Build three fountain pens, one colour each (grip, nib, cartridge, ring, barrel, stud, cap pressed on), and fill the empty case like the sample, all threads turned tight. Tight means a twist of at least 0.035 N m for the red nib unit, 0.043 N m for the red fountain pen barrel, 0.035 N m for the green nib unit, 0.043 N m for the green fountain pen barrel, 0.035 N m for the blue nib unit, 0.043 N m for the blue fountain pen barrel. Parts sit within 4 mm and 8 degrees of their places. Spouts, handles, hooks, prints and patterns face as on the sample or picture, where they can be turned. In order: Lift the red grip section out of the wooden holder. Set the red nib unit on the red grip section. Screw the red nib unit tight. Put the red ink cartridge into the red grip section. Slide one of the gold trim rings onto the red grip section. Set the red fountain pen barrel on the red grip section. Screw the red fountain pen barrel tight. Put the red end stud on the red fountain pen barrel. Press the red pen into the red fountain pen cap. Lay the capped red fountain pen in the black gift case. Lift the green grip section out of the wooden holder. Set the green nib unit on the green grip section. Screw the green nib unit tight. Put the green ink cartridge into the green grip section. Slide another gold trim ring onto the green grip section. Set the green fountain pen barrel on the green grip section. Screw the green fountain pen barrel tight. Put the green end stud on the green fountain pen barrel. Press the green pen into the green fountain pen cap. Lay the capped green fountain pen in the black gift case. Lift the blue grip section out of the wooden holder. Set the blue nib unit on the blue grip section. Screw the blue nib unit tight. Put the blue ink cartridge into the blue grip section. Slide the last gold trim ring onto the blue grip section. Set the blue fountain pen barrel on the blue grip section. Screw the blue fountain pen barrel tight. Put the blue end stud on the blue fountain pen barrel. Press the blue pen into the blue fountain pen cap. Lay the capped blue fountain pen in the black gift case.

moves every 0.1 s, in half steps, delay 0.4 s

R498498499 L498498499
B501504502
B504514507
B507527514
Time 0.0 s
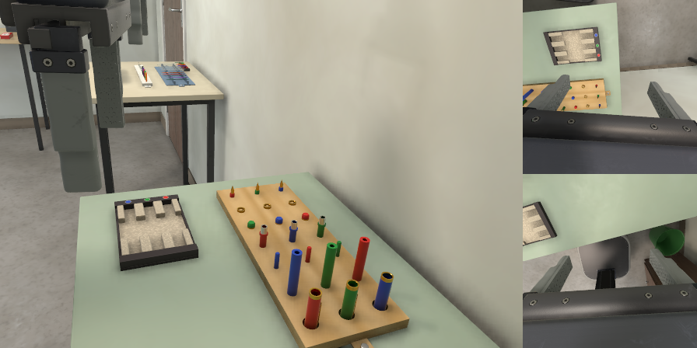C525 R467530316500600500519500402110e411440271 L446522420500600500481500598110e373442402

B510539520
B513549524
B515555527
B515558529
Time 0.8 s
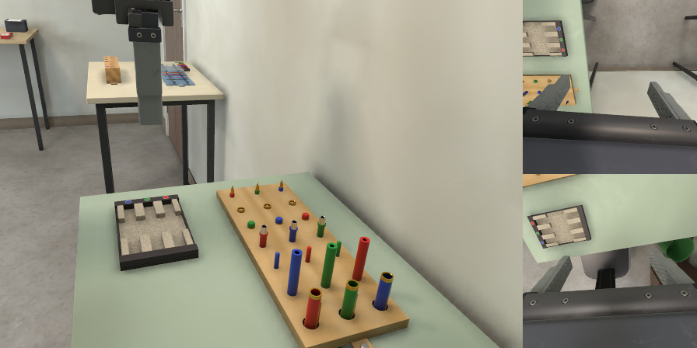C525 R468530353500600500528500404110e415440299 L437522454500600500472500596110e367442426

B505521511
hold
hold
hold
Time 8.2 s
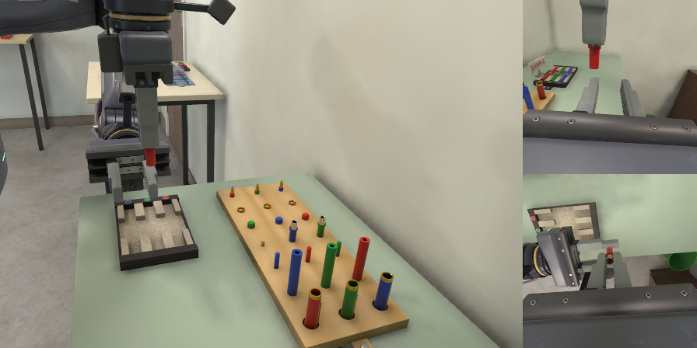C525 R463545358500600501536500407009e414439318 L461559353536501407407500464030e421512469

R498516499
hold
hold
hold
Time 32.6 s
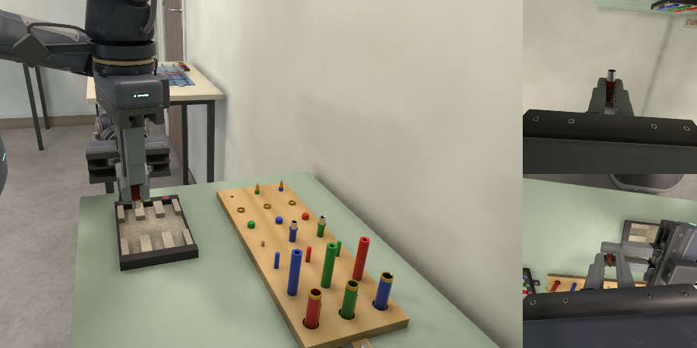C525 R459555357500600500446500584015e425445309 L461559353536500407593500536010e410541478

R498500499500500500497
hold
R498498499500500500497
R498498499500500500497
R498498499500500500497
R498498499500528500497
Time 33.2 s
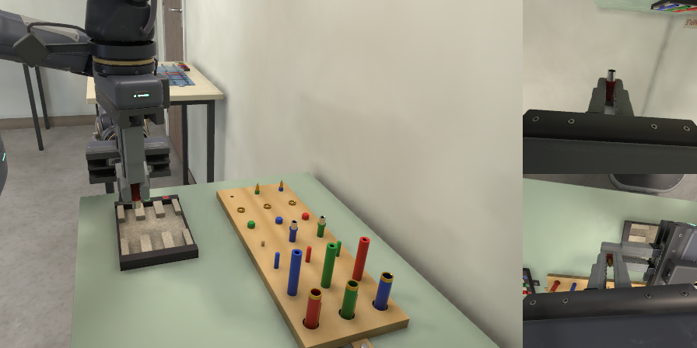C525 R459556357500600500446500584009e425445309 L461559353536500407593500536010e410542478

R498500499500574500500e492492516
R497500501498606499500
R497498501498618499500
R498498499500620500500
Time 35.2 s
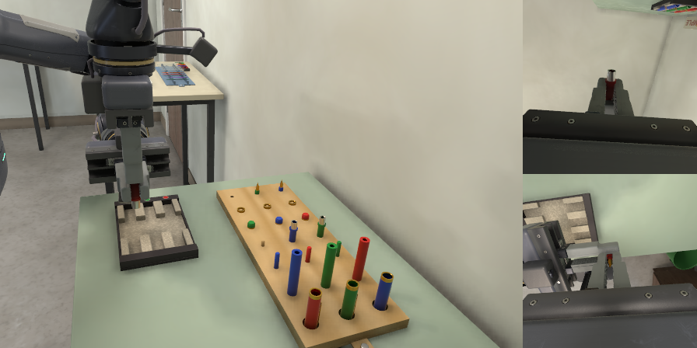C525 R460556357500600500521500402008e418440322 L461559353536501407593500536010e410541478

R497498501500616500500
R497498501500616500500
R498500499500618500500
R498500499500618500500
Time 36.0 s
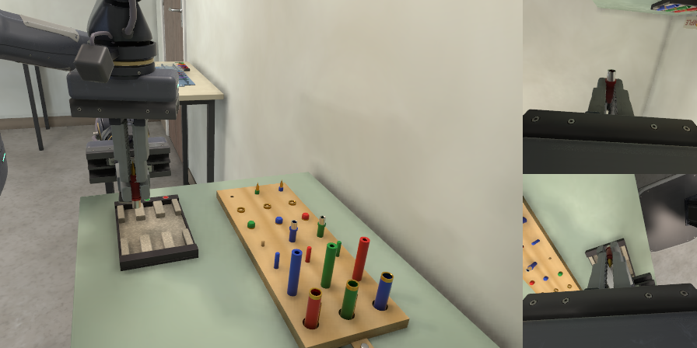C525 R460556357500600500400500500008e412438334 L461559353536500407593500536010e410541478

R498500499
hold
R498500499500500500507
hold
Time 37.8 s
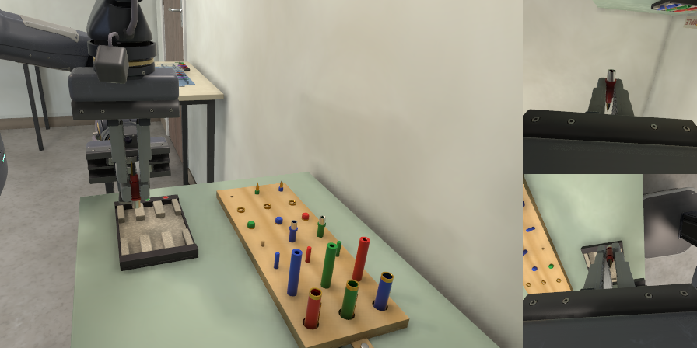C525 R460556357500600500408500461015e414439331 L461559353536500407593500536010e410542478

R498498499500382500500
R498500499500382500500
R498500499500384500500
R497498501500382500500
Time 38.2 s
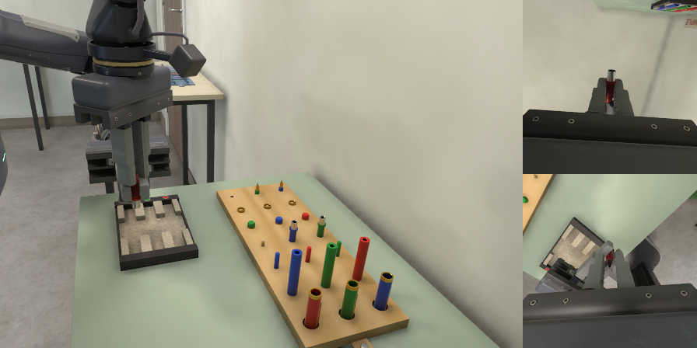C525 R460556357500600500472500404015e416440325 L461559353536500407593500536010e410542478

R497498501500382500500
R498498499500384500500
R498498499500384500500
R498500499500380500500
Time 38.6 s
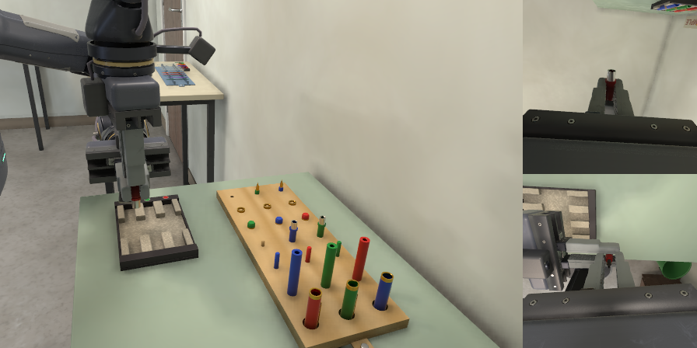C525 R460556357500600500557500418015e419441320 L461559353536500407593500536010e410542478

R497500501500384500500
R497498501500384500500
R498498499500384500500
R498500499500382500500
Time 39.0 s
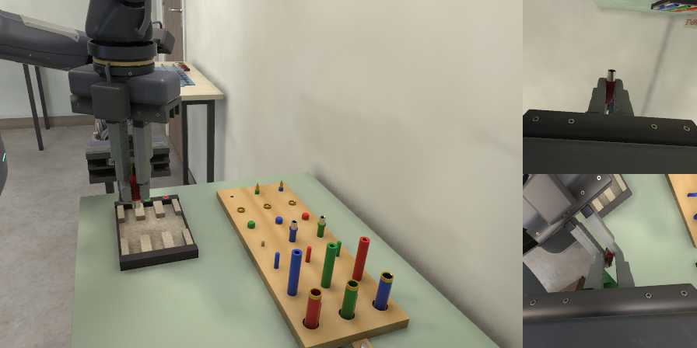C525 R460556357500600500600500494015e421442316 L461559353536500407593500536010e410542478

R498500499500384500500
R497498501500382500500
R498498499501382498500
R498498499502384501500
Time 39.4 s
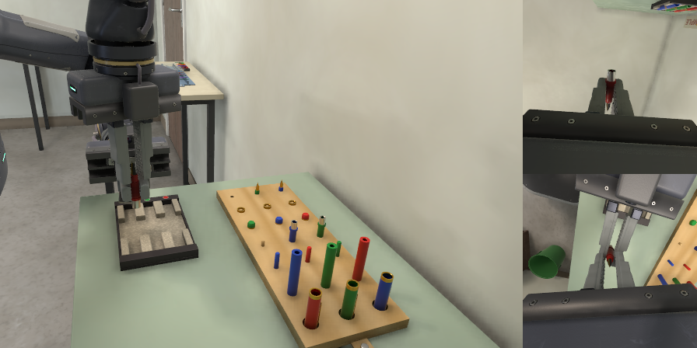C525 R460556357500600500567500574015e422443313 L461559353536500407593500536010e410542478

R498498499500408500500
R497500501500456500500
R497500501
hold
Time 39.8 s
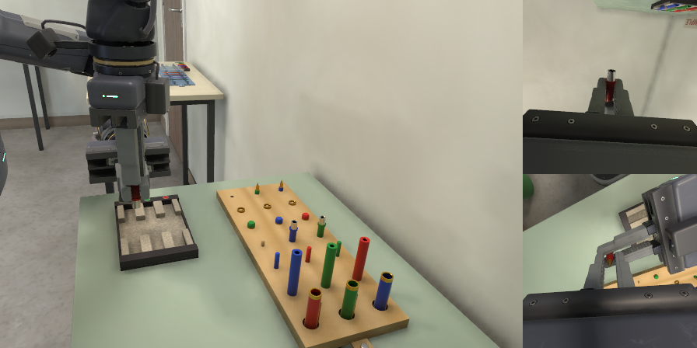C525 R460556357500600500486500599015e424445310 L461559353536500407593500536010e410542478

hold
R498498499500500500494
hold
hold
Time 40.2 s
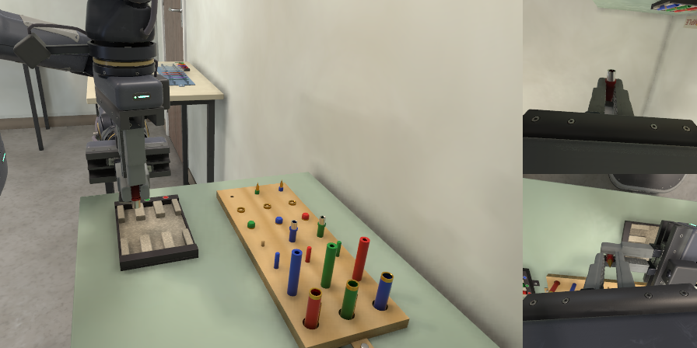C525 R460556357500600500446500584015e425446309 L461559353536500407593500536010e410542478

hold
R498498499501500498497
hold
R498498499500500500497
hold
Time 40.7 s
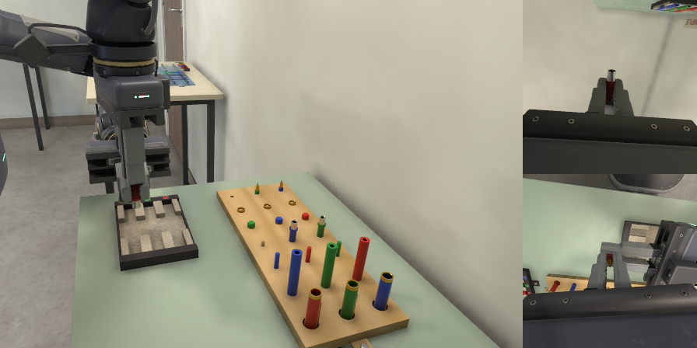C525 R460556357500600500446500584009e425446309 L461559353536500407593500536010e410542478

R498500499500528500500
R498500499500574500500
R498498499500606500500
R498498499498618499500
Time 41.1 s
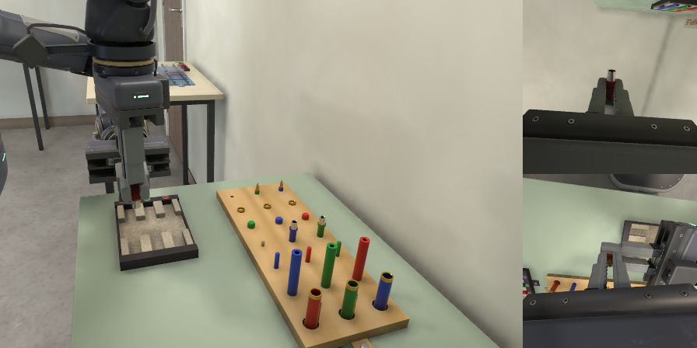C525 R460556357500600500446500584008e425446308 L461559353536500407593500536010e410542478

R497498501498616499500
R497500501500620500500
R498500499500618500500e492492521
R498498499500618500500
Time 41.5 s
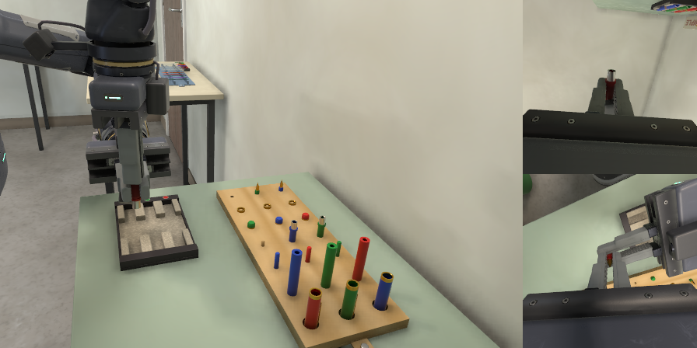C525 R460556357500600500502500600008e424445310 L461559353536501407593500536010e410541478

R498498499500618500500
R498500499500616500500
R498500499500618500500
R498500499500616500500
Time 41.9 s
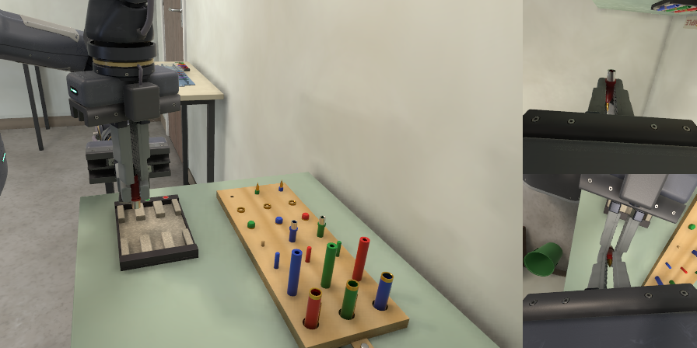C525 R460556357500600500580500560008e422443314 L461559353536500407593500536010e410541478

R498498499500616500500
R498498499500616500500
R498500499499618502500
R498500499499616502500
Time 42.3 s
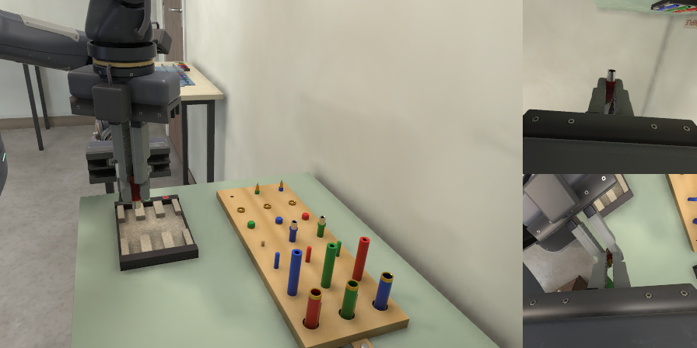C525 R460556357500600500597500476008e420442317 L461559353536501407593500536010e410541478

R498500499500616500500
R498498499500618500500
R496498498500616500500
R498500499500618500500
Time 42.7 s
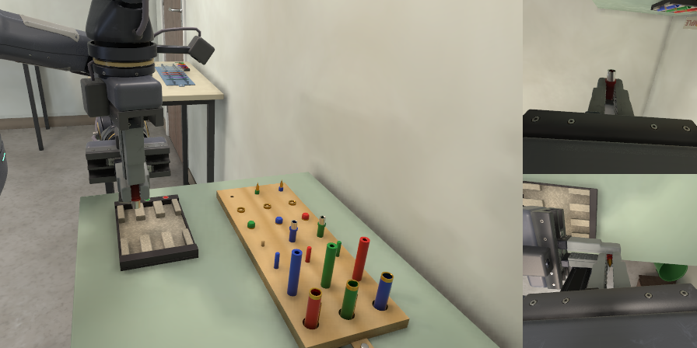C525 R460556357500600500542500409008e419441321 L461559353536501407593500536010e410541478

R497500501500618500500e488496534
R497500501500620500500
R497500501500618500500
R498500499500616500500
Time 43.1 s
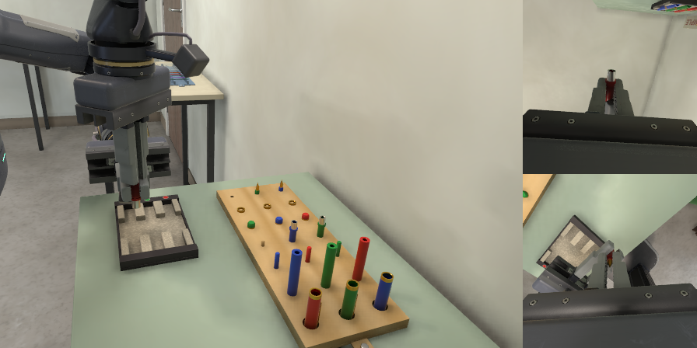C525 R460556357500600500457500410008e417440325 L461559353536500407593500536010e410541478

R498500499500618500500
R498500499500620500500
R498500499498590499500
R498500499498544499500
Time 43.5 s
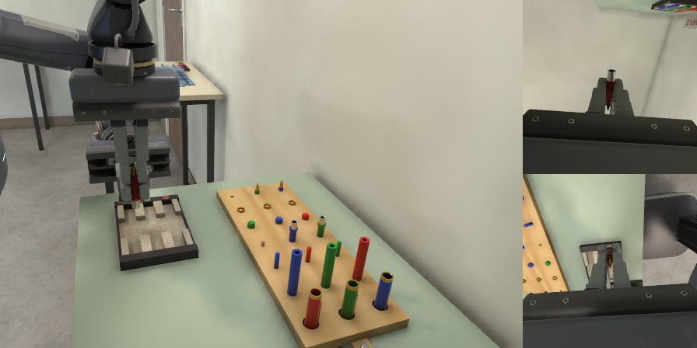C525 R460556357500600500403500477008e414439332 L461559353535500406594500535010e410541478

hold
hold
R498500499500500500511
hold
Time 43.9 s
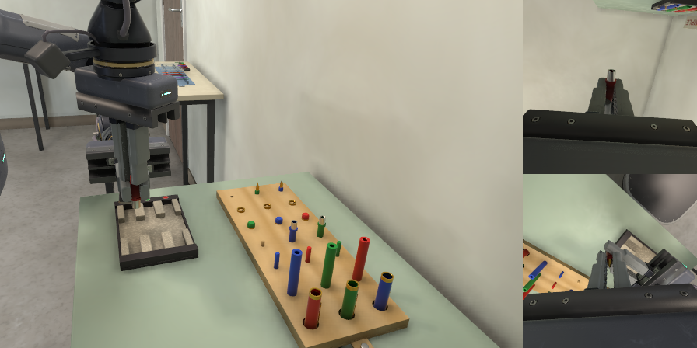C525 R459556357500600500412500548008e410438340 L461559353535500406594500535010e410541478

hold
hold
R498496499
R498488499
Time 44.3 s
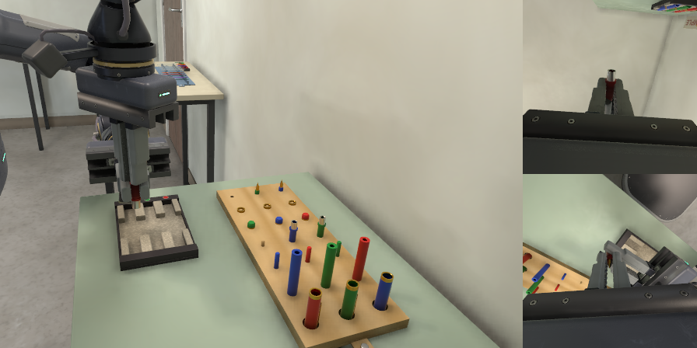C525 R459556357500600500413500550010e410438340 L461559353535500406594500535010e410541478

R498478499
R498462499500496500500
R500450500500490500500
R512454503500472500500
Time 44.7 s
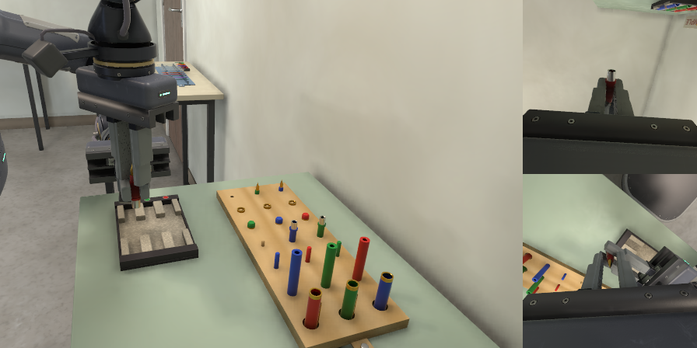C525 R460556357500600500413500550019e410438340 L461559353536500407593500536010e410542478

R526464506500452500500 L498498499499500502500
R553480510500430500500 L500500500495500511500
R573496515500416500500 L498500499491500523500e498506499
R584514518500410500500 L498500499484500543500e496510500
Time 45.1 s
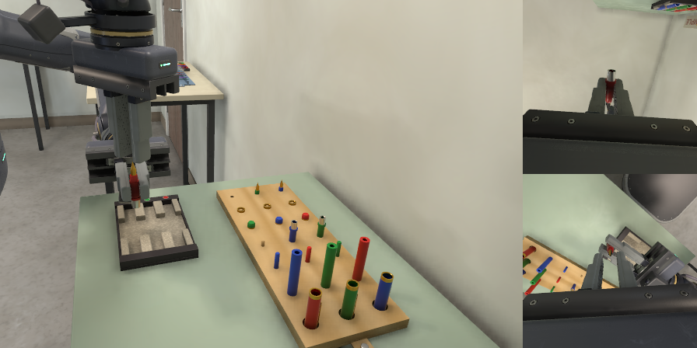C525 R460547357500600500410500544019e406437335 L461559353536500407593500536010e410541478

R584530518500410500500 L498498499476500564500
R584542518501408498500 L498498499468500580500
R583550517503408499500 L498498499464500589500
R581554516503408499500 L496500498463500595500e521452492
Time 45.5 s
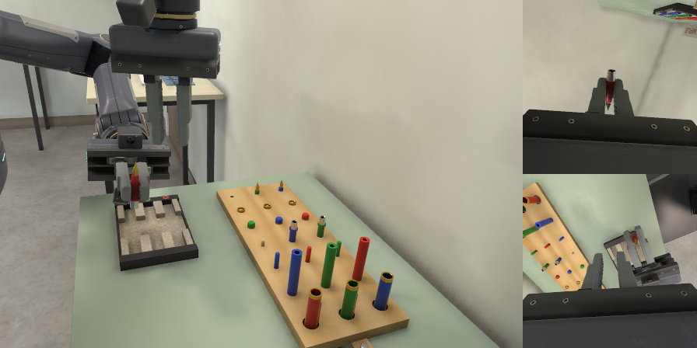C525 R473544359500600500400500491019e413438335 L461559353536500407593514535010e410542478

R579556516501408498500 L498498499463500595500
R581556516501406498500 L498498499463500595500
R578556517501408498500 L498500499464500594500
R575562516501410498500 L496498498462500597500
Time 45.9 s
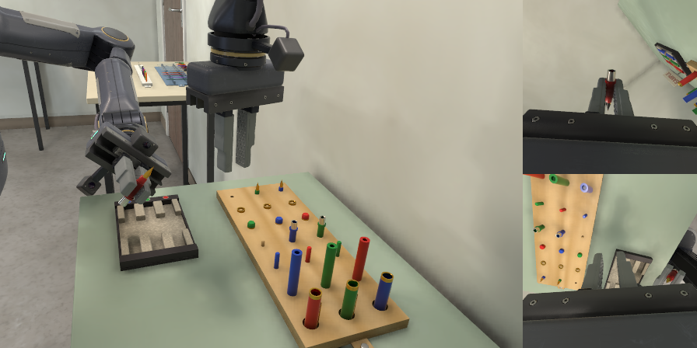C525 R492554363499600500429499429019e431447341 L461559353536500407564572525010e411538478

R566568514501416498500 L498498499462500597500
R544570510501436498500 L498498499461500595500
R524570505499456497500 L497498501461500595500
R509558504499478497500 L496498500464500594500
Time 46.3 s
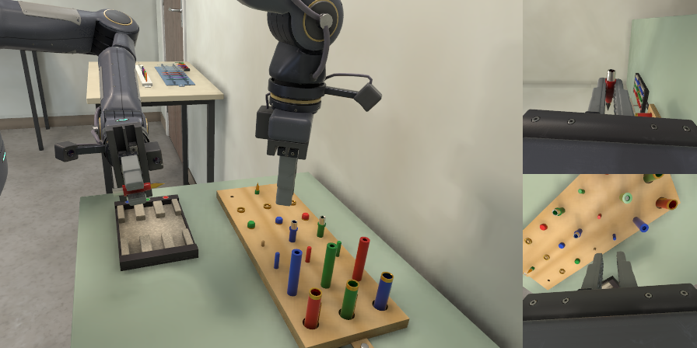C525 R510567367500600500492500400019e448462342 L461559353536500407497600499010e415529476

R501544503 L496498498464500594500
R497532501 L498500499466500586500
R498520499500500500500 L498500499472500573500
R498510499 L497498501479500554500
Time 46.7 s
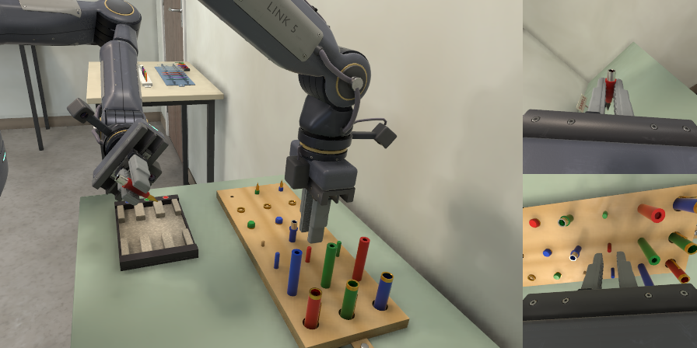C525 R519583369500600500534500406019e460477342 L461559353536500407432569474010e417523474

L497498501486500533500
L498498499495500515500
hold
hold
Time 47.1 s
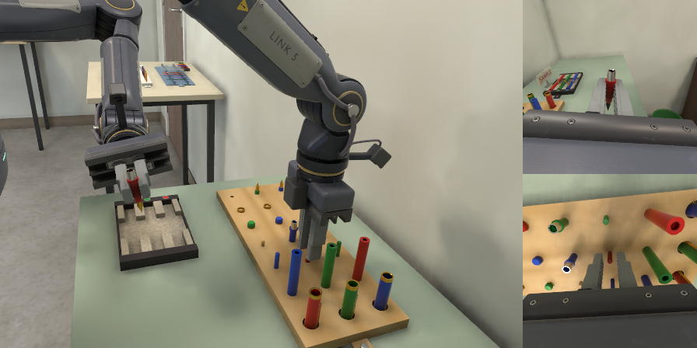C525 R519589369500600500536500407019e462482343 L461559353536500407407511465010e419520473

hold
R498498499500500500481
hold
hold
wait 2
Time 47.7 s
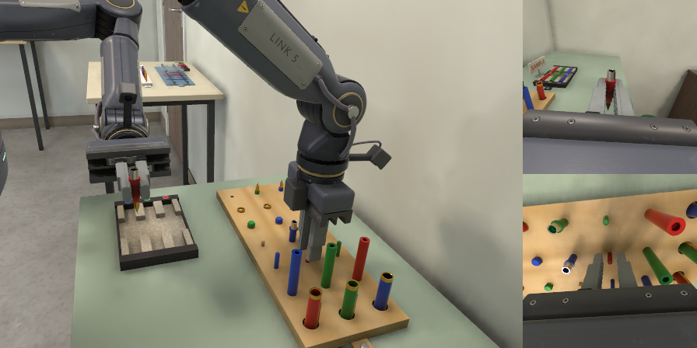C525 R519589369500600500535500407019e462483343 L461559353536500407407500464010e419519472

hold
R497492501
R497484501
R498466499
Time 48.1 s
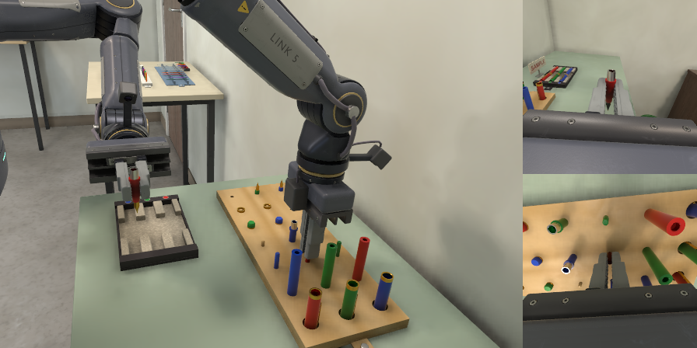C525 R519589369500600500535500407006e462483343 L461559353536500407407500464010e419519472

R498446499
R496430500
R489424499
R473424496
R449428491
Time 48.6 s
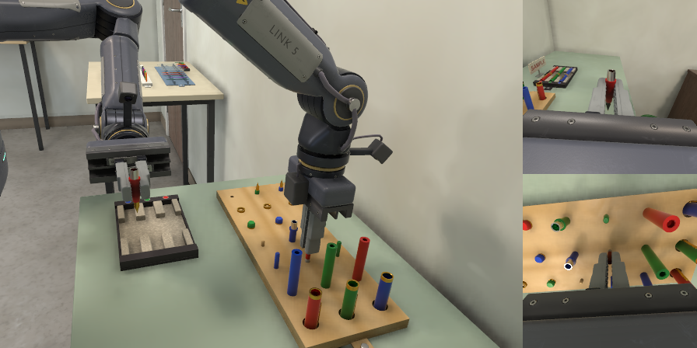C525 R519586369500600500535500406005e461480343 L461559353536500407407500464010e419519472

R430434489
R417442487500500500500
R412448485
R410448484
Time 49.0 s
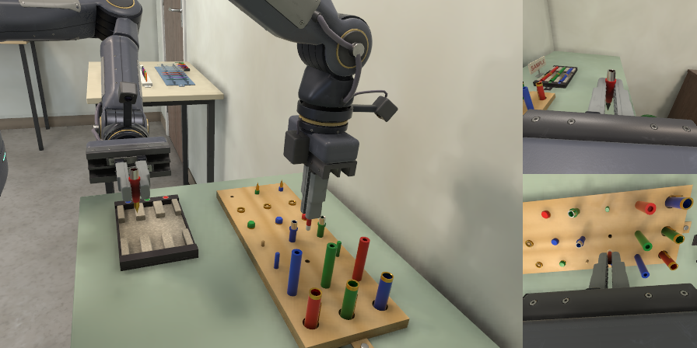C525 R516570368500600500535500406005e455470340 L461559353536500407407500464010e419519472

R412450485
R410450484
R408452483
R408454483
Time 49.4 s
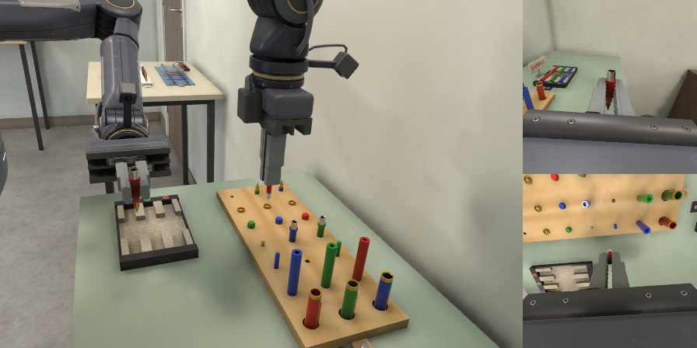C525 R500557366501600500536500407005e442454334 L461559353535500407407500465010e419519472

R414462481
R421474480
R436490481
R452506484
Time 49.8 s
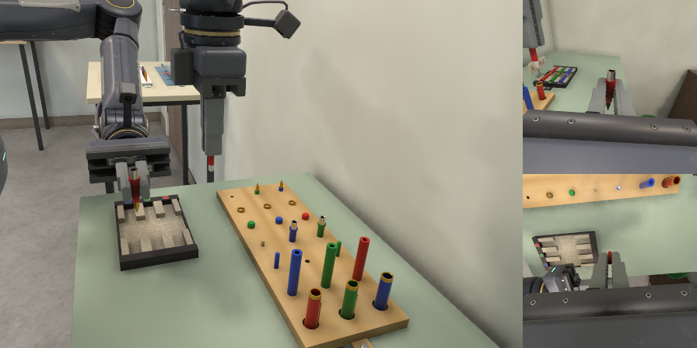C525 R480546362500600500536500407005e426444325 L461559353535500407407500465010e419519472

R471516491
R487520496
R495516497
hold
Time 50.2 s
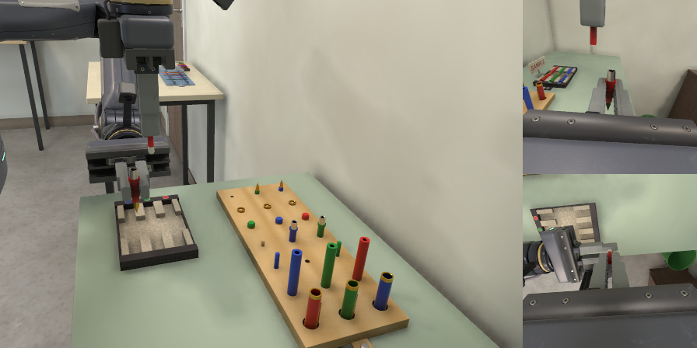C525 R463541358500600500535500407005e413439315 L461559353536500407407500464010e419519472

hold
hold
R499500502
R500502500
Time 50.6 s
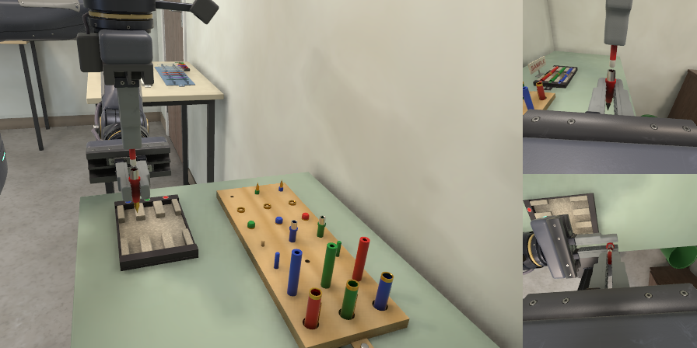C525 R460545357500600500536500407005e413439315 L461559353536500407407500464010e419519472

R500508500 L497500501
R498516499
R498522499
R498526499
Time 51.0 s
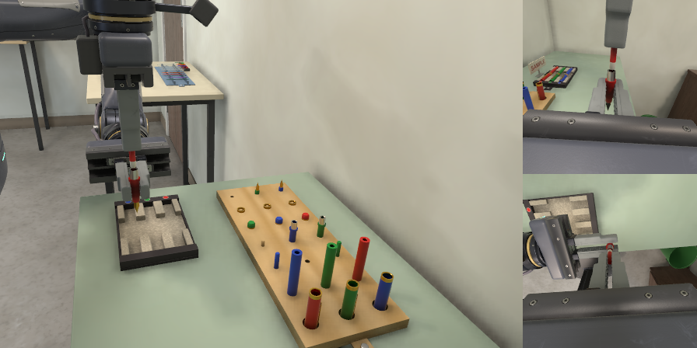C525 R460545357500600500536500407005e413439315 L461559353536500407407500464010e419519472

R498530499
R498532499
R496532498
R496532498
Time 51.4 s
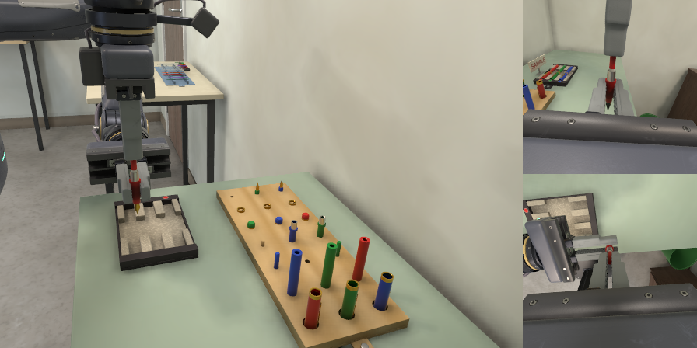C525 R460549357500600500536500407006e415439316 L461560354536501407407500464010e419519472

R496526498
hold
R497520496
hold
